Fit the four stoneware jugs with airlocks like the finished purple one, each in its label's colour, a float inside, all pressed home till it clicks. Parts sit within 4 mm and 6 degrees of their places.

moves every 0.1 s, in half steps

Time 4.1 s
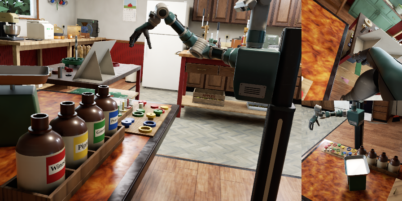C514 R489525649500600500406500535096t515488623i521606624m504606625r487607622l472604602e576524666

R501498497
hold
Ri501500500r500489501l500498501
Ri502500500m501500500r500458494l502476507
Rm502500500r502437467l506446496
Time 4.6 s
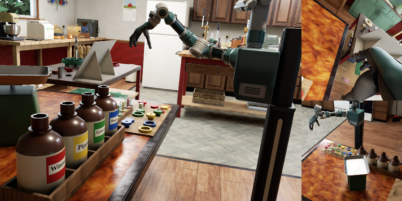C514 R489525650500600500406500535096t515488623i523605624m505606625r487575619l473587608e576524666

Rm502500500r503451448l507440468
Ri501500500l505464455
Rl501490466
Rl500501485
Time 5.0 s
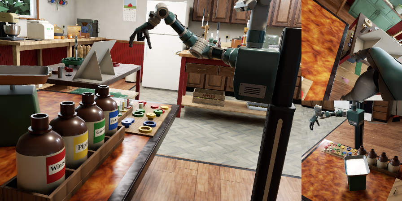C514 R489525650500600500406500535096t515488623i524605624m506606625r490539571l479538564e576524666

Rr500500498l500501496
Rr500501496l500501497 B500502500
Rr500501496 B500508499
B499516497
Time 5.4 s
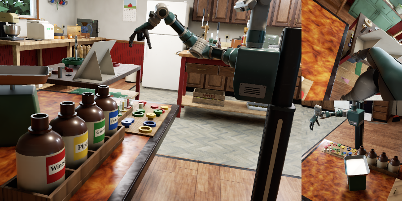C514 R488525649500600500406500535096t515488623i524605624m506606625r490540567l478539560e575524665

B499525495
B499533495
B499540494
B498547492
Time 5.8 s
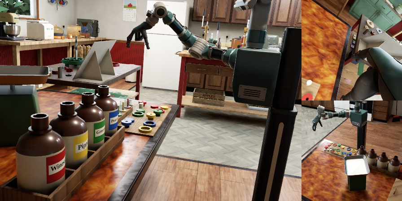C514 R485525637500600500407500536096t515488623i524605624m506606625r490540566l478539559e573524654

B498553491
B498559490
B498564489
B498568488
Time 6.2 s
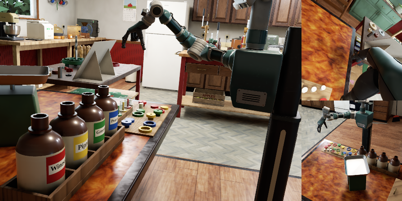C514 R480525618500600500408500539096t515488623i524605624m506606625r490540566l478539559e568524633

B498572488
B498574488
B498576488
B498577487
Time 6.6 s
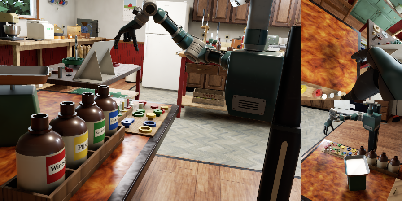C514 R473525595500600500409500542096t515488623i524605624m506606625r490540566l478539559e562524607

B498577487
B497576487
B497574488
B497571488
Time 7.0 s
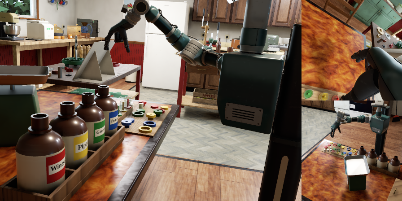C514 R464525571500600500411500545096t515488623i524605624m506606625r490540566l478539559e554524580

B498567488
R501500497 B498563489
B499558490
B499552491
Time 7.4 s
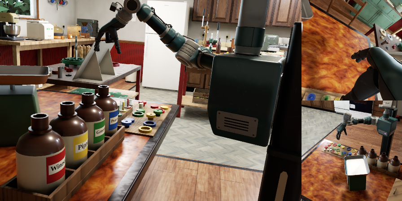C514 R457525552500600500412500548096t515488623i524605624m506606625r490540566l478539559e546525558

B499545492
B498538494
B499531495
B499523496
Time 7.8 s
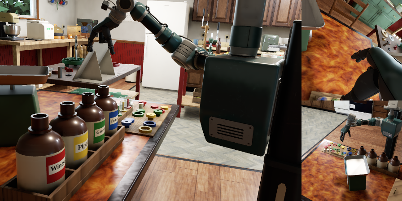C514 R452525541500600500413500550096t515488623i524605624m506606625r490540566l478539559e541525544

B500515497
hold
hold
hold
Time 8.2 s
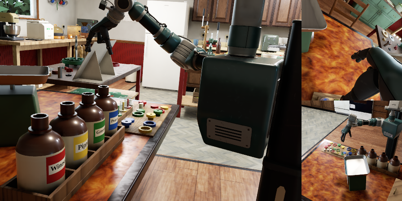C514 R451526540500600500413500550096t515488623i524605624m506606625r490540566l478539559e540525541

hold
hold
hold
hold
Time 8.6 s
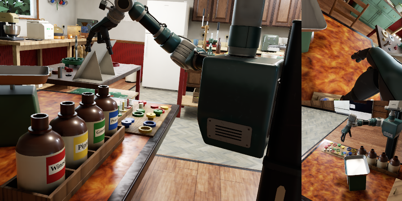C514 R451525539500600500413500550096t515488623i524605624m506606625r490540566l478539559e540524541

hold
B500499500
B502494500
B504484500
B506475500
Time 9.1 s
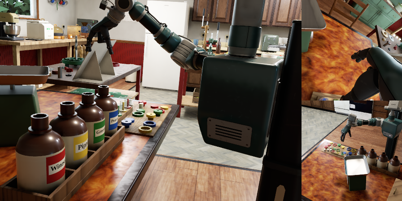C514 R452525541500600500413500550096t515488623i524605624m506606625r490540566l478539559e541524543

B506474500
B504483499
hold
hold
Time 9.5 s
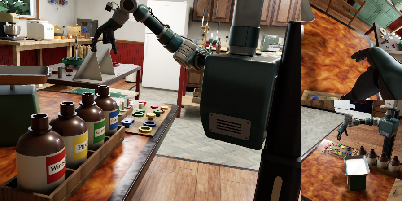C514 R455526551499600499414500550096t515488623i524605624m506606625r490540566l478539559e543524551

hold
hold
hold
hold
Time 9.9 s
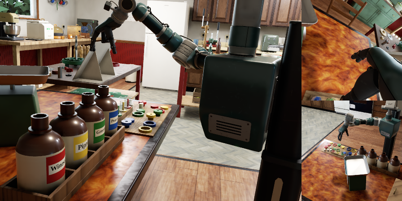C514 R454525549500600500413500550096t515488623i524605624m506606625r490540566l478539559e543524550

hold
hold
R516494509t500501500i500497501m500499500
R533494524t500506501i500490501m500493500
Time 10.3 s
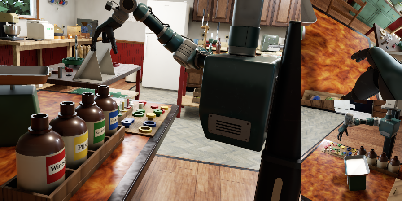C514 R456525550500600500413500550096t515489623i524603625m506606625r490540566l478539559e543524551

R552514542500496500500t500512501i500486501m500488500
R564542549500490500500t500514501i500488500m500488500
R570562555500486500500t500511500i500497500m500489500
R570566555500484500500t500504500i500497500m500495500
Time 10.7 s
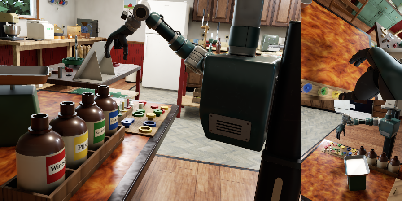C514 R468534561499600500410499544071t515504624i524591626m506590625r490540566l478539559e557531557

R567568552500484500500t500504500
R564570550500486500500t500512500i500493500m500496500r500500498l501500498
R564572550499486498500t500502500i500500499m500499500r499500500l501500500e589530509
R565572552501486497500t500497500i500501500r500500501e589522504
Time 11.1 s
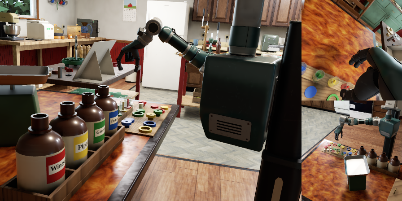C514 R481548573500600500406500534062t515510625i524587625m506588625r490540566l479539559e575539560

R564572550500484500500r500500501l500500501
R564572550500484500500
R564572550500486500500
R565572552500486500500
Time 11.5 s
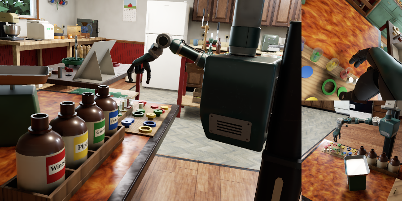C514 R494563584500600500403500524067t515506625i524588626m506589625r490540566l479539559e591542560

R564572550500486500500
R565572552500484500500
R564570550500484500500
R565570552500486500500
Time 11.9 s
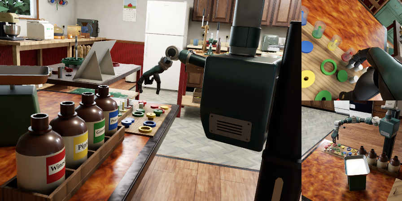C514 R507578595500600500401500514067t515506625i524588626m506589625r490540566l479539559e603543558

R565568552500486500500
R564564550500486500500
R555550543502488499500
R542534531
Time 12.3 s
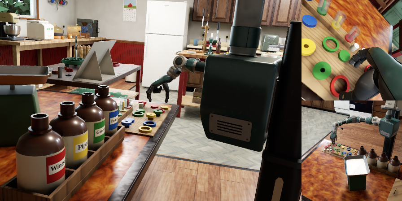C514 R519590605500600500400500505067t515506625i524588626m506589625r490540566l479539559e608543556

R523516515
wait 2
R501498497
hold
R499508498500498500500t500501500m500499500
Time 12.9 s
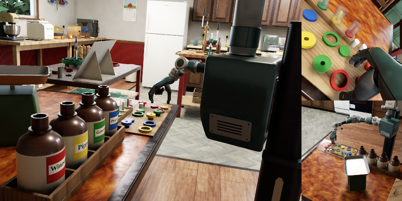C514 R521592607500600501400500505067t515506625i524588626m506589625r490540566l479539559e608543556

R500526500498498501500t500506500i500498500m500497500r500500498l500500499
R498542501t500502500i500499500m500498500r500501500l500500501
R500546500t500502500i500499500l501500500
R499538498t500499500i500499500m500499500r500500501l500500501e492508501
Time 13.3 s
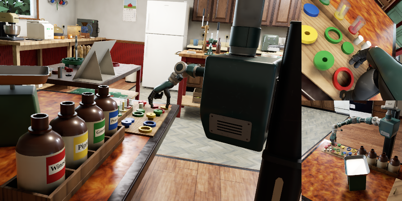C514 R521599608500600500400500504063t515509625i524587626m506586625r490541566l479539560e607546556

R500530496
R500518496500500500500
hold
hold
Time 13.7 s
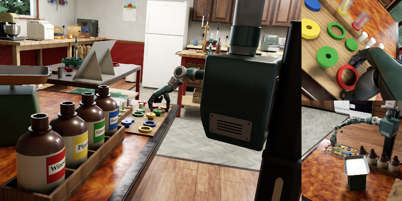C514 R521603607500600500400500504062t515508625i524586626m506586625r490540566l478539560e606546556

Rt500502500i500498500m500497500
Rt500508500i500492500m500492500
Rt500511500i500489500m500488500
Rt500502500i500499500m500499500l501500499
Rt500506499i500499499m500500499r500500497l501500498
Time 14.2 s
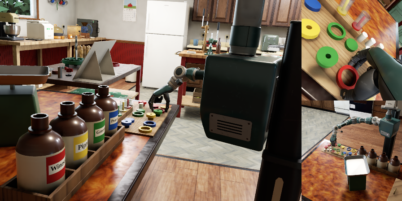C514 R521603607500600500400500504053t515512625i524580626m506579625r490540566l479539560e606546556

Rt501507499l501500497
Rt501508499i499496500m500497500r500500497
R499498498i499495500m500496500r500500497l500500497
Rr500500497
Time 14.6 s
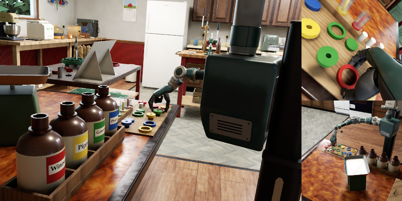C514 R521603607500600499400500504052t515514624i524582625m506581625r490540563l479539556e606546556

Rr500500497l500500498
Rt500507500r500500497l501501498
hold
hold
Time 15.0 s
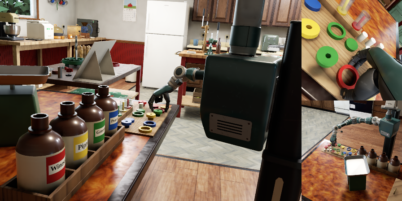C514 R521603608500600499400500504052t515513625i524581625m506580625r490540559l479540554e606547556

Rr500501499l500501499
R500498496
hold
Rr499501499
R500498496
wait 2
R501470497
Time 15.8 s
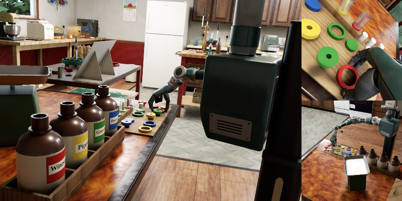C514 R521603607500600499400500504052t515513625i524581625m506580625r490541558l479541553e607546556

R500440494
R494410485502498499500
R489398470502494499500
R482394453500490500500
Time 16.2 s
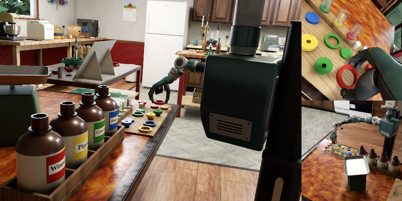C514 R520588605500600500400500503052t515513625i524581625m506580625r490541558l479541553e608542556

R476400438500490500500
R472410427500490500500
R469418418500490500500
R464428411499490498500
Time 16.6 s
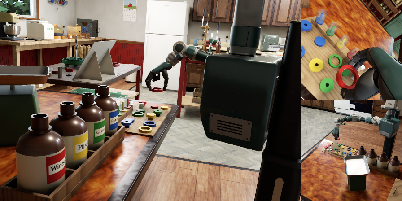C514 R514570591500600500400500495052t515513625i524581625m506580625r490541558l479541553e608539556

R462434407500490500500
R461442404500488500500
R462446401498488501500e473496508
R459452398498490501500
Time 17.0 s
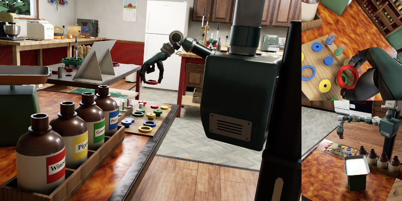C514 R507558572500600500401500488052t515513625i524581625m506580625r490541558l479541553e603539558

R458454396500490500500
R457460394500490500500
R457462394500490500500
R457464394498490501500
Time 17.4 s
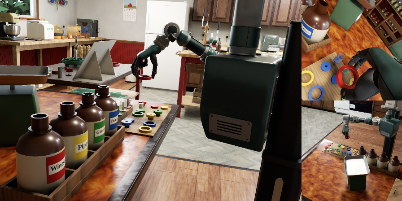C514 R498549551500600500402500481052t515513625i524581625m506580625r490541558l479541553e593540560

R457466394498488501500
R457470392500488500500
R457474392500490500500
R456474390500490500500
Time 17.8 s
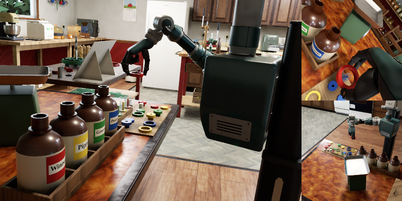C514 R489543529501600500404501473052t515513625i524581625m506580625r490541558l479541553e576540560

R458476390498490501500e415486490
R458478390499488503500
R458480390499488503500
R456480390500490500500
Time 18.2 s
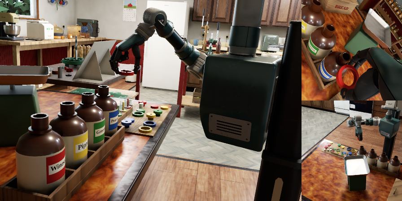C514 R481539507500600500406500466052t515513625i524581625m506580625r490541558l479541553e558537557

R456482390500490500500
R455484389500490500500
R455486389499490503500
R455488389499490503500
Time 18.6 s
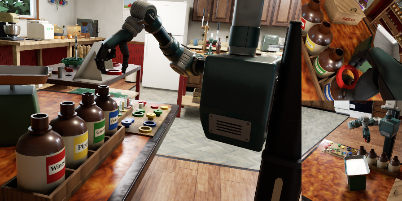C514 R472536485500600500409500459052t515513625i524581625m506580625r490541558l479541553e538533548

R458490390498488501500
R458490390500488500500
R457492388500490500500
R455494389501490502500t499507499r500501499
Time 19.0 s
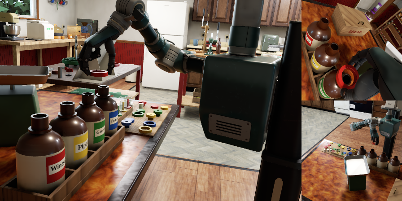C514 R463534463501600500412501452052t515513625i524581625m506580625r490541558l479541553e522528535

R455496389498490501500e437478425
R455498389498488501500
R457500388498490501500
R457502388501490502500e453472415
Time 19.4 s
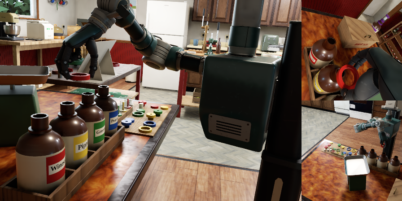C514 R454534441501600499416500446052t514513624i524581625m506580625r490542557l479541552e510524518

R459504387501488502500e466448421
R458508390499488503500e478430425
R460512395498490501500e486428424
R466510412498494501500e490440429
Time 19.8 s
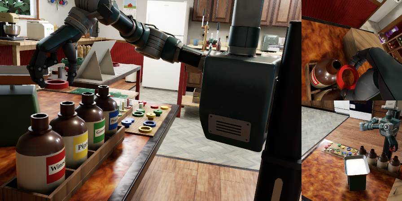C514 R446536419501600500420501440052t514513624i524581625m506580625r490542557l479541552e504512502

R476508432498496501500e495454442
R486506465t501507500e499476468
hold
hold
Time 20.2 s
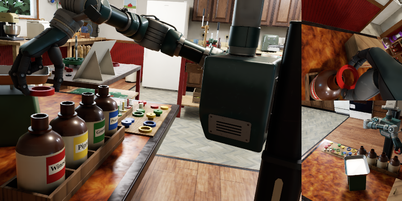C514 R442537409500600500421500438052t514513625i524581625m506580625r490542557l479541552e504505494

hold
R504498499
hold
hold
R504500500
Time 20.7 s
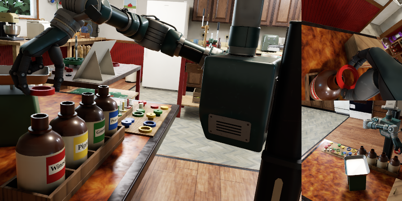C514 R442537410500600499421500438052t514513625i524581625m506580625r490542557l479541552e504505494

hold
Rt502508499
R502498499
hold
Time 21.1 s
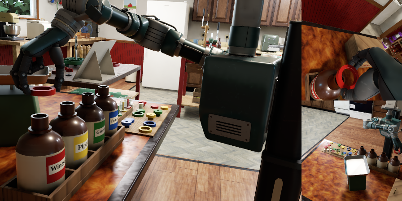C514 R442537410500600499421500438052t516514624i524581625m506580625r490542557l479541552e504505494

hold
R499516498502500499500e502496499
R497534499e502492499
R494548500e502492499
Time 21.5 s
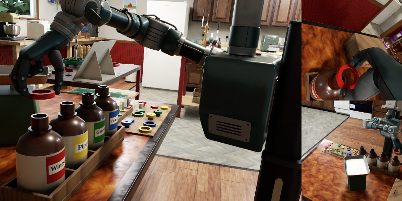C514 R442540410501600500421500438052t516514624i524581625m506580625r490542557l479541552e504504494

R494548500e498504501
R496542500t499507500
R499534498
R502528499
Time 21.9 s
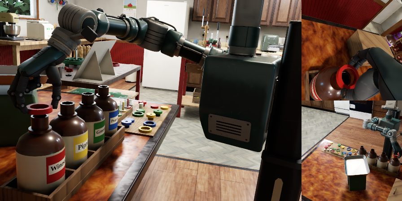C514 R440548410501600500421500438052t515513625i524581625m506580625r490542557l479541552e504506494

R504524499
R503524501
R502528499
R502528499
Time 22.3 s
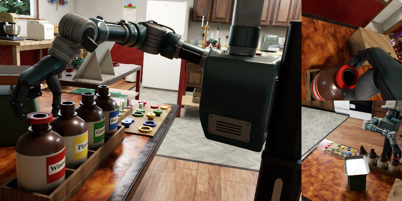C514 R440554410501600500421500438052t515513625i524581625m506580625r490542557l479541552e503509495

R504526499
R504516499
R502510499t501506499i500497500m500498500
Rt500502500i500499500m500499500
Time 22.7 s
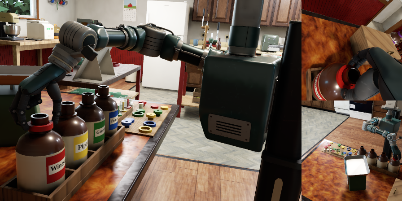C514 R440558410501600500421500438052t515513625i524581625m506580625r490542557l479541552e503511495

Rt500499500i500501500m500501500
Rt500499500i500501500
Rt500498500i500502500m500502500
Rt500498500i500503500m500503500
Rt500498500
Rt500498500i500501500r500500502l500499502
Rr500497504l500500503
